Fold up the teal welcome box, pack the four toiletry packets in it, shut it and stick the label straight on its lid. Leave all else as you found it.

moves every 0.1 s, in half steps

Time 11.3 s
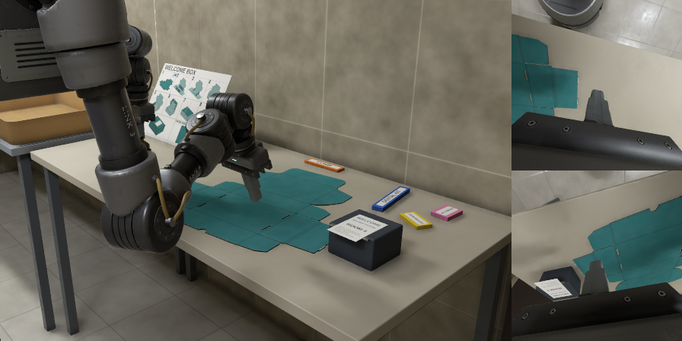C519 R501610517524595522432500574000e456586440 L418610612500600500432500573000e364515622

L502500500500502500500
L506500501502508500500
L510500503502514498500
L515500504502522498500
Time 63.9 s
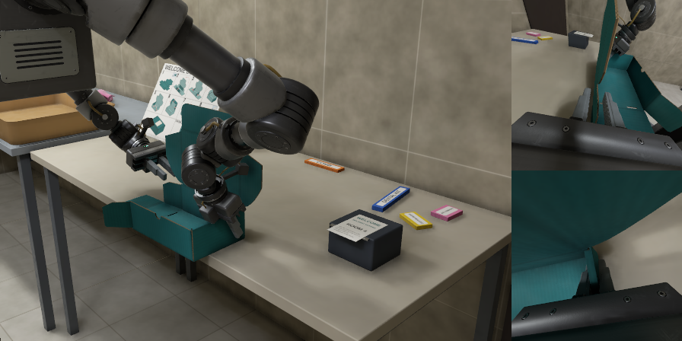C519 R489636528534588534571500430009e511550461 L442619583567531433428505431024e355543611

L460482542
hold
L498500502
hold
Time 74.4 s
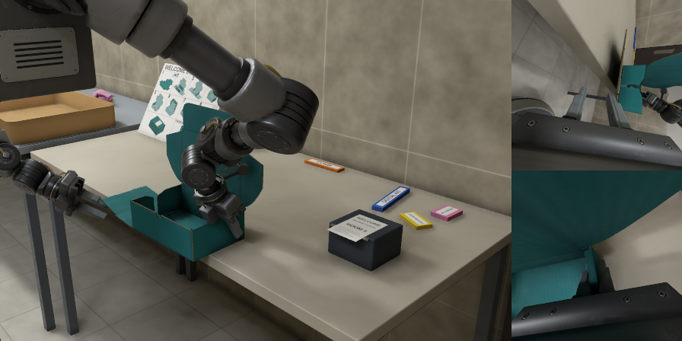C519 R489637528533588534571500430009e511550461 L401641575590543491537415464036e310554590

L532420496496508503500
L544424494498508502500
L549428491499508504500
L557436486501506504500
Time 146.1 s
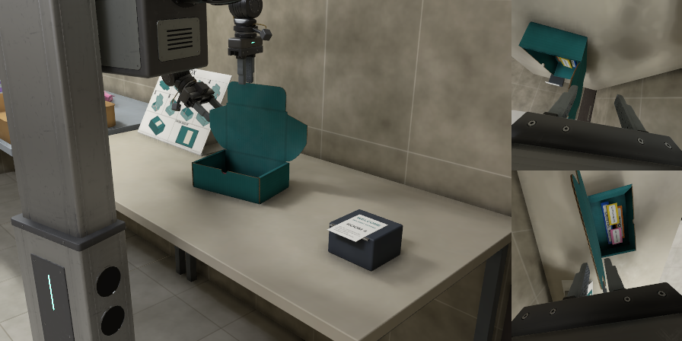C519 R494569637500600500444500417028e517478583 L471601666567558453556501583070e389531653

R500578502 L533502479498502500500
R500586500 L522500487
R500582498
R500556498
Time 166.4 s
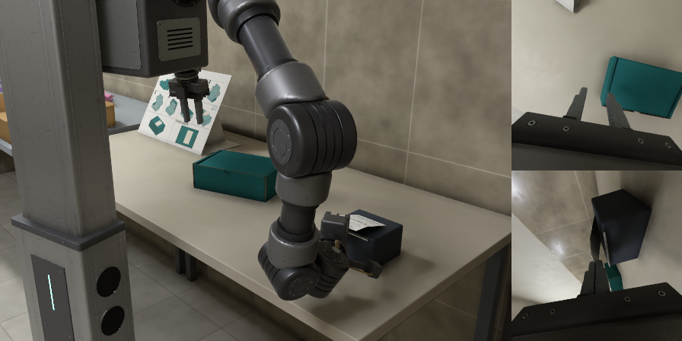C519 R545615500532506594495600495000e519549426 L454596633508598515588500453035e403511657

R482444515
R471446536500498500500
R456450563498492500500
R448458588498490502500
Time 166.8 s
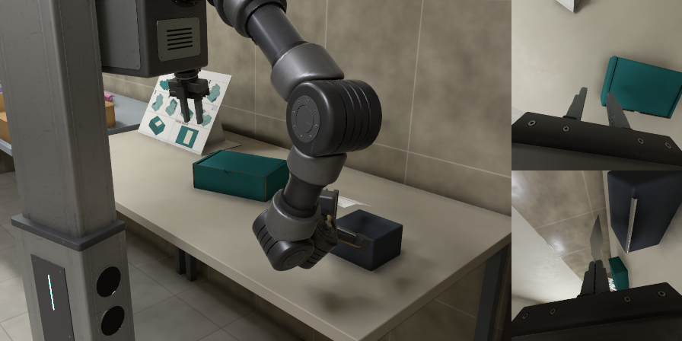C519 R539606508530507595495600494000e526541424 L454596633508598515588500453035e403511657

R442464607498488502500
R440474620498488502500
R441482626496486503500
R442488629496488503500
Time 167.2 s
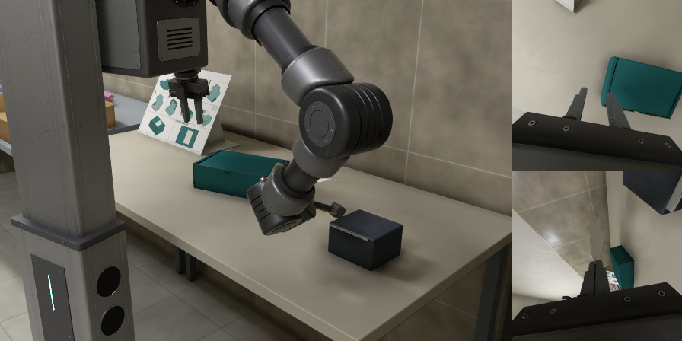C519 R528601530523509597493599492000e531543429 L454596633508598515588500453035e403511657

R442492629496488503500
R440494630498488502500
R439496628498486502500
R438496630498486502500
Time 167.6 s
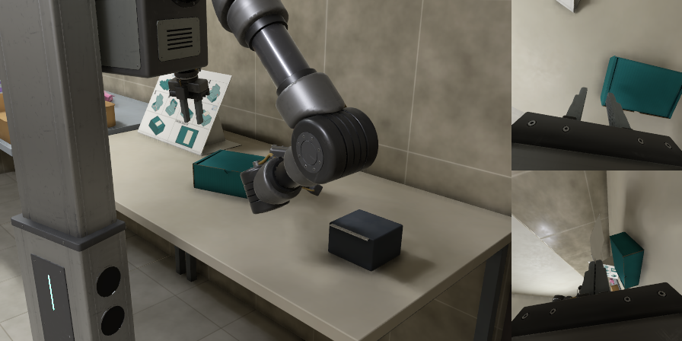C519 R517600555515511598493599490000e529555439 L454596633508598515588500453035e403511657

R435498628496488503500e485572581
R433502627496488503500
R431504625496488503500
R431510623496488503500
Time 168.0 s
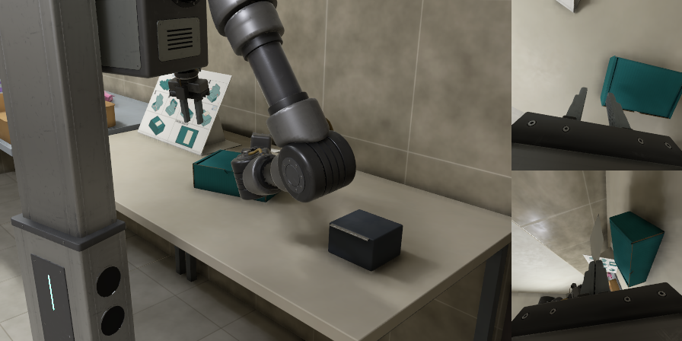C519 R504600579508513599492599488000e525569455 L454596633508598515588500453035e403511657

R430514621496488503500
R430522621496488503500
R432528619496490501500
R445526595496492501500
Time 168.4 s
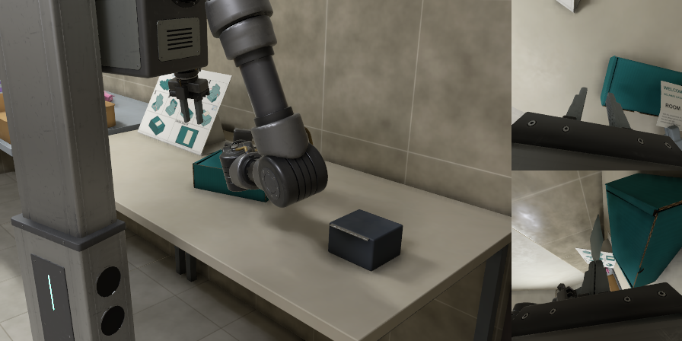C519 R490604602501515599492599485000e517580475 L454596633508598515588500453035e403511657

R469516553
hold
hold
hold
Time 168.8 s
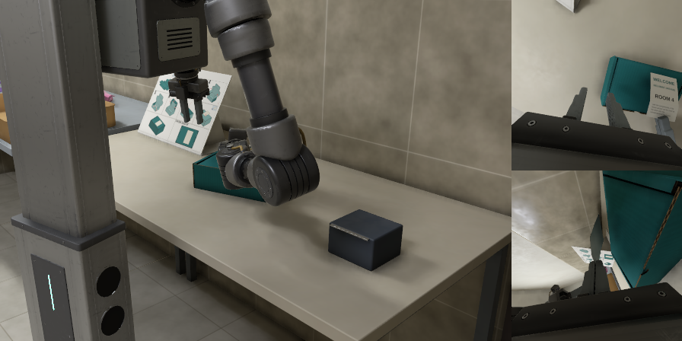C519 R488605606499515599492598485000e514582481 L454596633508598515588500453035e403511657

hold
hold
R500502502
R503502504
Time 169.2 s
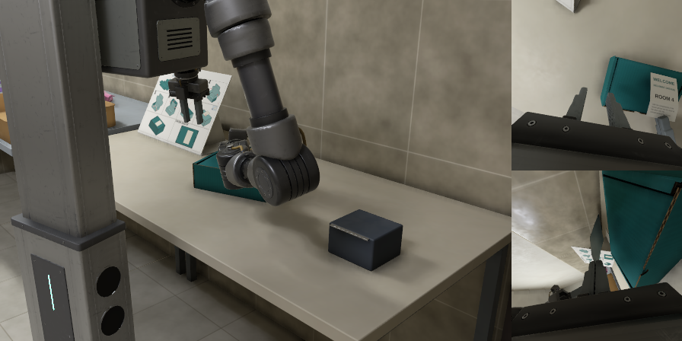C519 R488606606499516599492598484000e514582481 L454596633508598515588500453035e403511657

R502500502
hold
hold
hold
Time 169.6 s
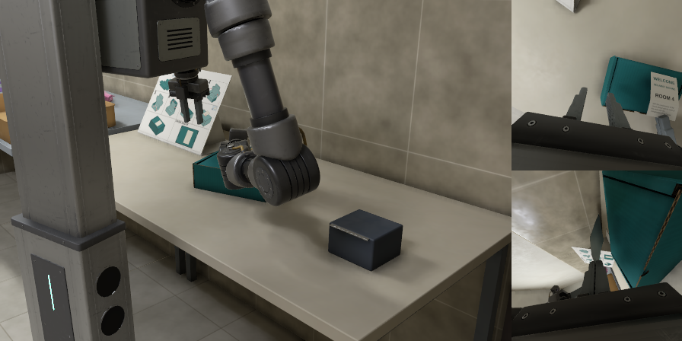C519 R488606606499516599492598484000e514582481 L454596633508598515588500453035e403511657

R500520498 L537504487e545480490
R501538496 L573510473e589460475
R503544495 L598512466e616450461
R506536497 L602514467e607468455
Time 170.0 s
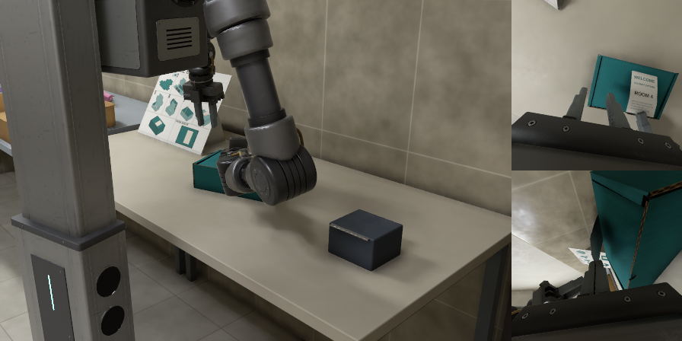C519 R489612606500516599492598484000e513582482 L468598628508599515588500453035e417506653

R502528500 L598514468
R498524500 L595514468
R496524501 L593516469
R498524500 L593522469
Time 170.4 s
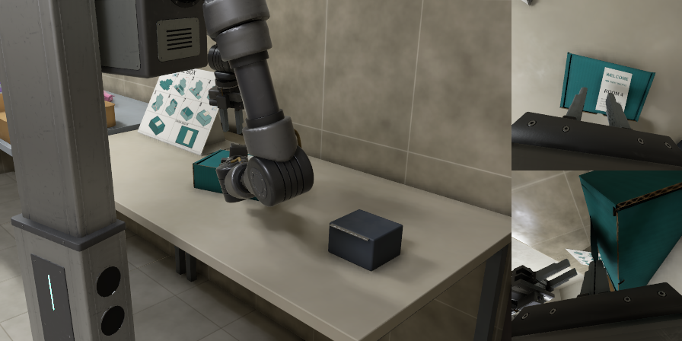C519 R488617606499516599492598484000e512583483 L486602623508599515588500453035e434506642

R502518500 L583538476
L568552484
L540540494
L514518498
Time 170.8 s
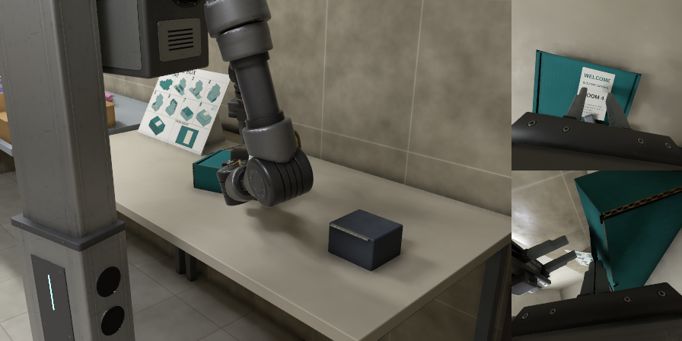C519 R489618606499516599492598484000e511584483 L498609620507599515588501453035e444512632

hold
hold
hold
hold
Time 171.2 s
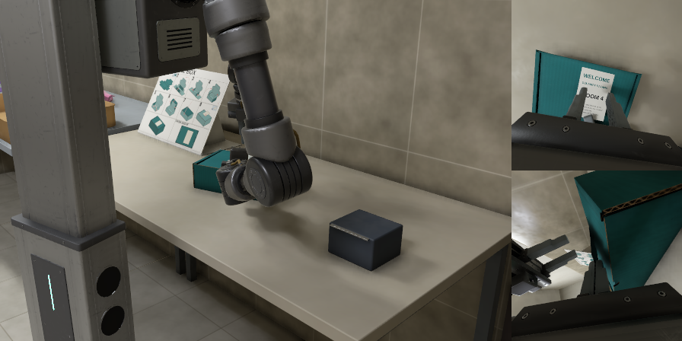C519 R489618606499516599492598484000e511583483 L498609620508598515588500453035e444513632

hold
R500498498 L500502502
hold
hold
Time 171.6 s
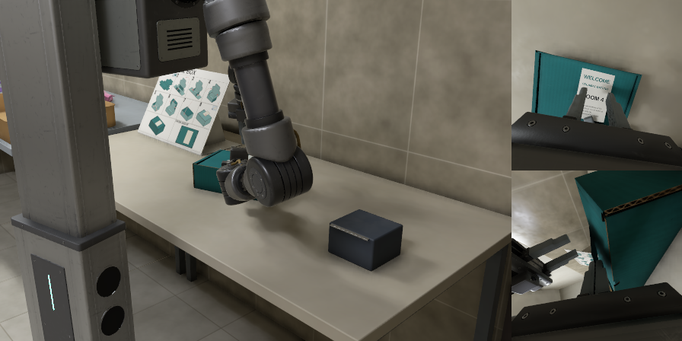C519 R489618606499516599492598484000e511583483 L498610620508598515588500453035e444513632

hold
R502500500500498500500 L503524510
R502500500500496500500 L507546519
L507556521500498500500
L506546515
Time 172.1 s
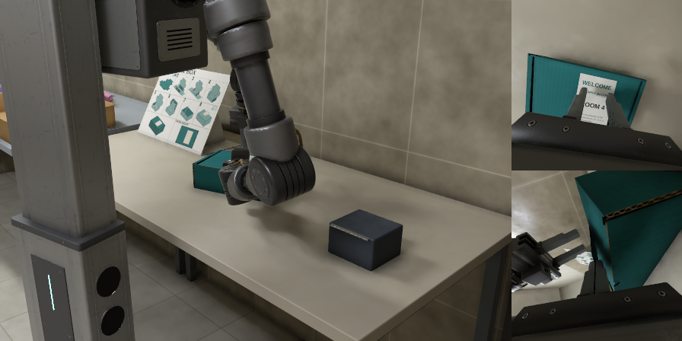C519 R489618605498516599492598484000e512583483 L499616623508599515588500453035e444517630

L503532508
L500522500
L500516500
L500514500
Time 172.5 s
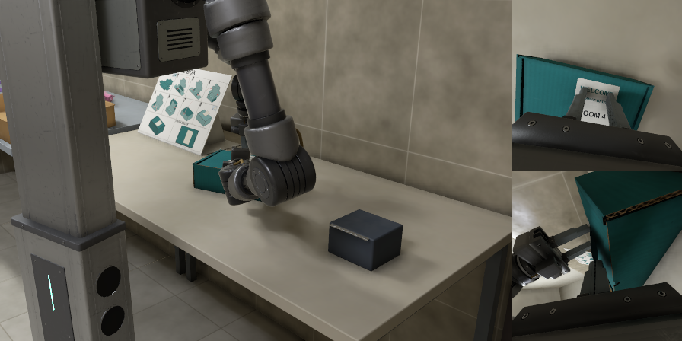C519 R489618605498516599492598484000e512583483 L499621623508599515588500453035e444521628

hold
hold
L500508500
hold
hold
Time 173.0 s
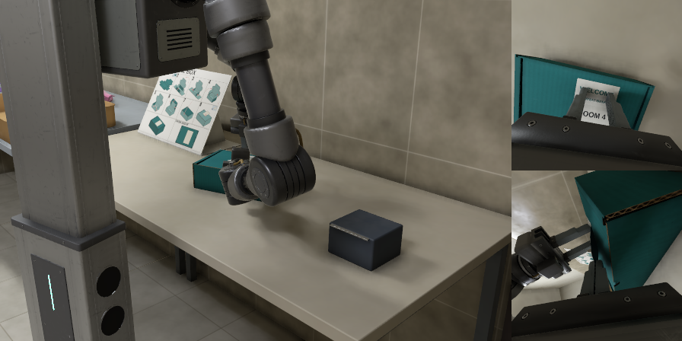C519 R489618606498515599492598484000e512583483 L499622623508598515588500453035e444521628

R500500500500500500510
R500498500
hold
R499498496
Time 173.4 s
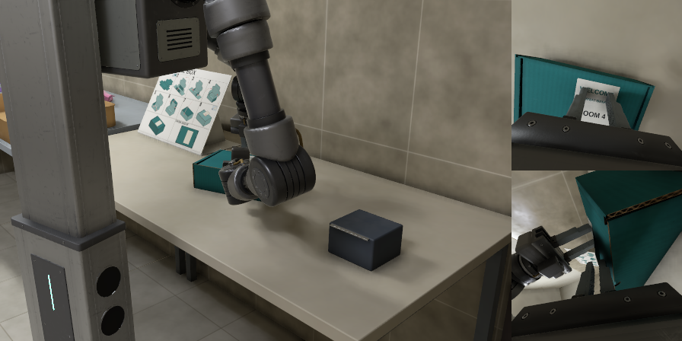C519 R489618605498515599492598485010e512583483 L499622623508598515588500453035e444521628

R501498476
R501496449
R504490431
R503482423 L498506500
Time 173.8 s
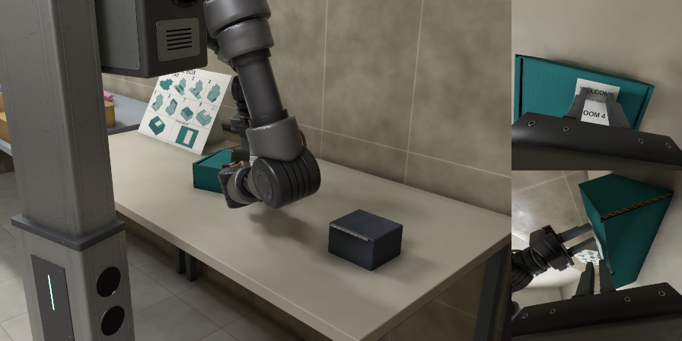C519 R489616596498516599492598484010e514581476 L499622623508598516588500453035e444521628

R504470415e526470426 L495492491
R502462413 L489480479
R501470437 L481476464
L476486457
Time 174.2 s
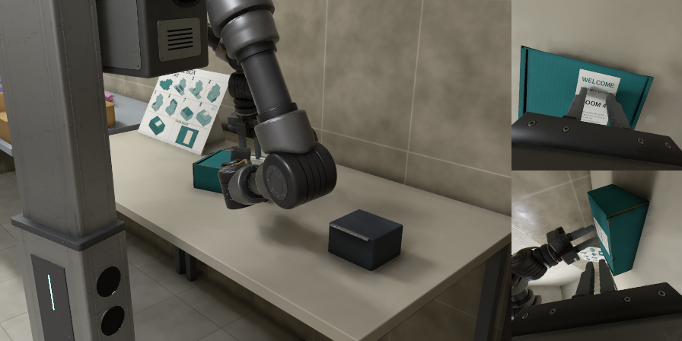C519 R490611582498516599492598484010e518576462 L497619619508598515588500453035e443520630

L479502463
L487514480
L495518493
L499518496
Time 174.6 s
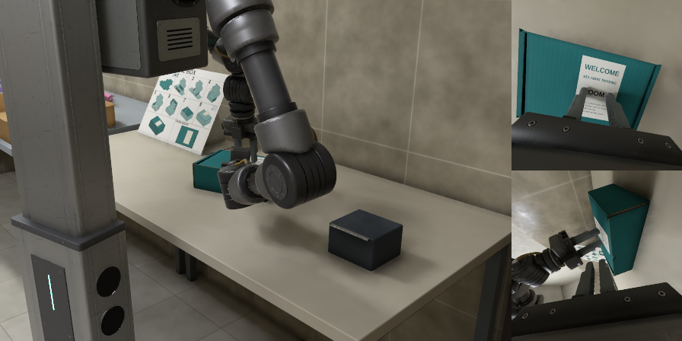C519 R490611582498516599492598484010e518575462 L494621615508598515588500453035e443521629

L500514498
L500512500
hold
hold
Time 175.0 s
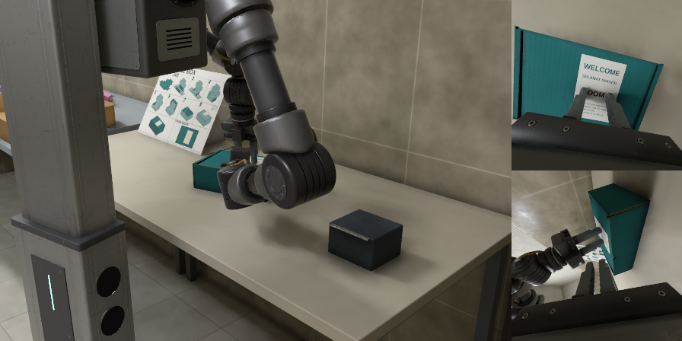C519 R490611582498515599492598484010e518575462 L494622615508598516588500453035e443523629

hold
hold
hold
R515490492500500500540 L495492493e501488504
R530480484 L490478483
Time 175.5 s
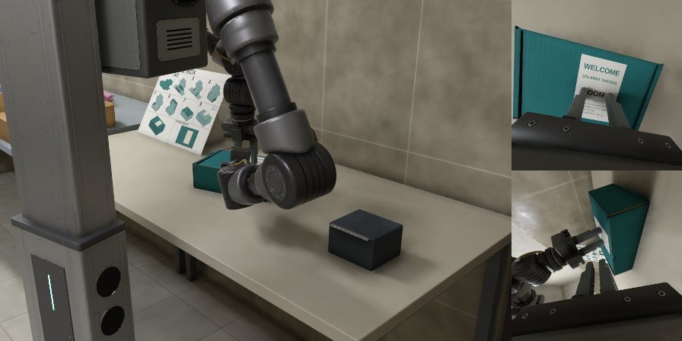C519 R490610581498515599492598484011e519575462 L494622614508599515588500453036e443522629

R541474478 L481474468
R541474478 L476484457
R539474478 L479502463
R540474480 L489514477
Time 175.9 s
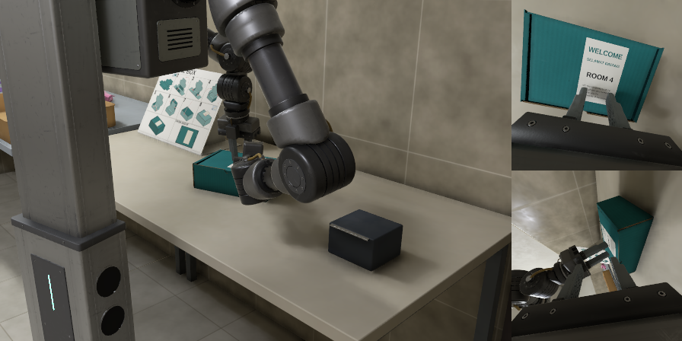C519 R498605577498516599492598484050e526570457 L491619607508598516588500453035e443521630

R540474480 L495520491
R538476483 L499518496
R524484486 L500516500
R511492494 L500512500
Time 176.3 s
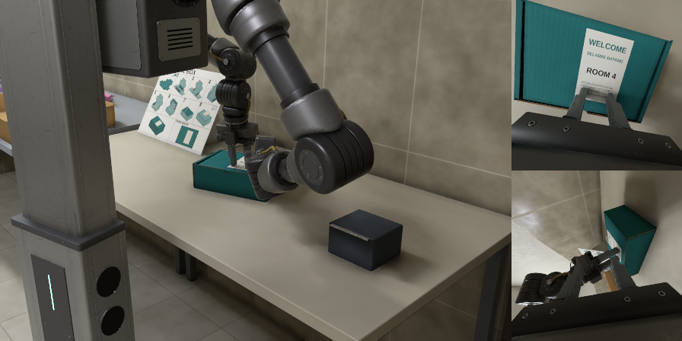C519 R505601574498516599492598484050e532564454 L490622606508598515588500453035e443523628

L498508500
hold
hold
hold
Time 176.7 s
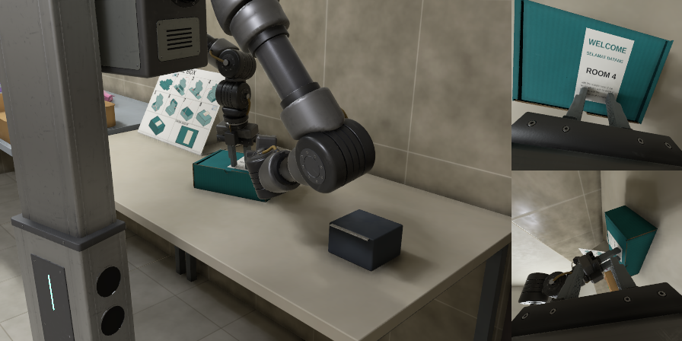C519 R505601574498515599492598484050e532564454 L490622606508598516588500453035e443523628

R500500500 L494472501500500500525
L488438504
L481412509e491436536
L467410511e491416538
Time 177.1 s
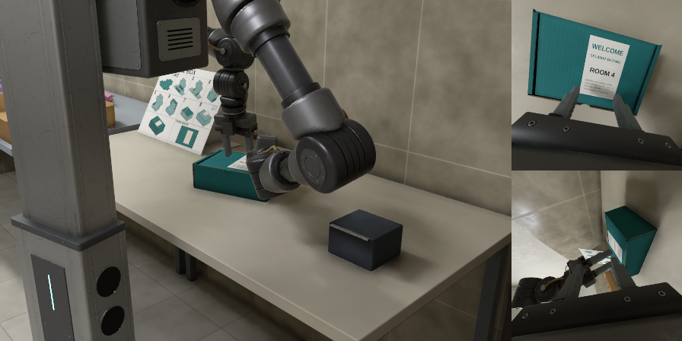C519 R505601574498515599492598484050e532564453 L488613607508598516588500453060e442517632

L454410515e486406540
L442410518e481392539
L436414521e469400541
Re498500500 L438416521e467406535
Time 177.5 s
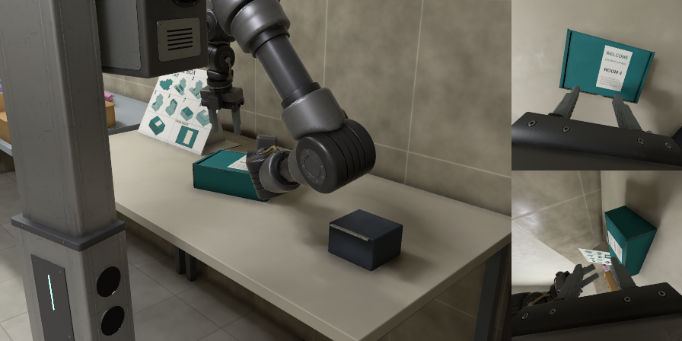C519 R505601573498515599492598484050e532564453 L478596610509598516588500453060e438498640

L458446514e475440522
L481476507
L496496501
hold
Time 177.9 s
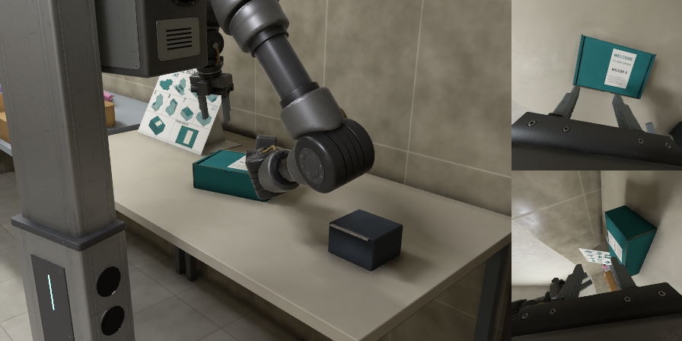C519 R505601574498515599492598484050e532564453 L473589612509598516588500453060e435491642

hold
hold
hold
hold
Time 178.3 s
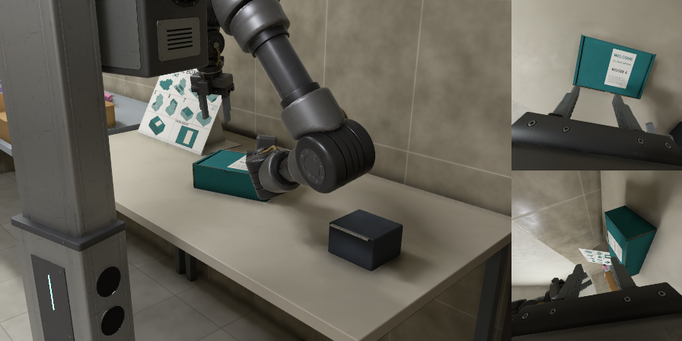C519 R505601574498515599492598484050e532564453 L473589612508598516588500453060e435491642

hold
hold
hold
hold
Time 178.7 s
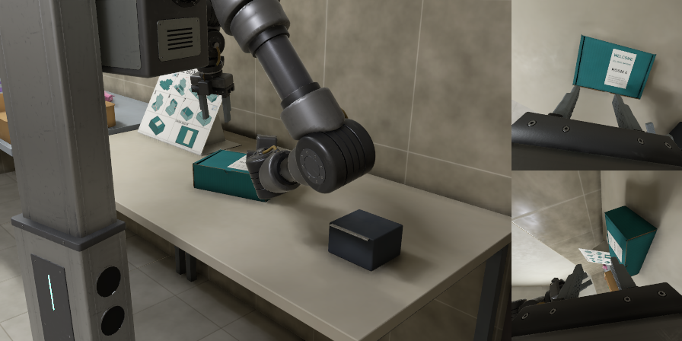C519 R505601574498515599492598484050e532564453 L473589612508598516588500453060e435491642

hold
hold
hold
hold
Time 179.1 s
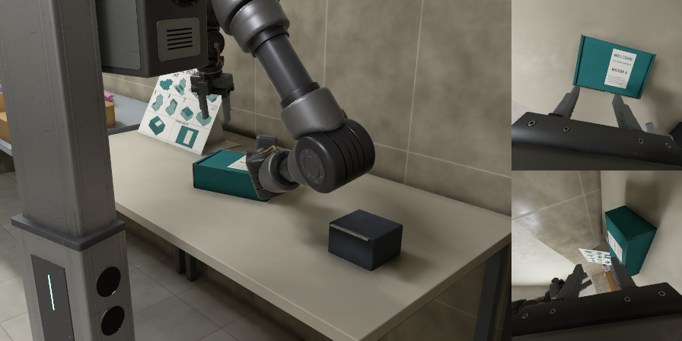C519 R505601574498515599492598484050e532564453 L473589612508598516588500453060e435491642

done
